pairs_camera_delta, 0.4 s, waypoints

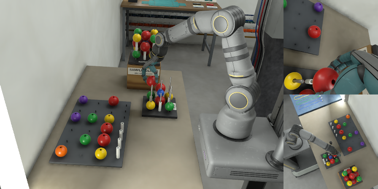R 45 -66 1232, 21 92 35, -77 -7 64, 45, tips 12 9 104, 18 67 105, 3 67 105. Base. Camera 747, 4 -85 -53

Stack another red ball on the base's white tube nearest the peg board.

position x=-2 y=+30 z=+18 rotation rx=+0.1 ry=-0.1 rz=+0.2 grip=-14 thumb thumb_x=+2 thumb_y=+17 thumb_z=-2 index index_x=+0 index_y=-11 index_z=-1 middle middle_x=+0 middle_y=-6 middle_z=-1 | base forward=+0 left=+0 turn_left=+0.0
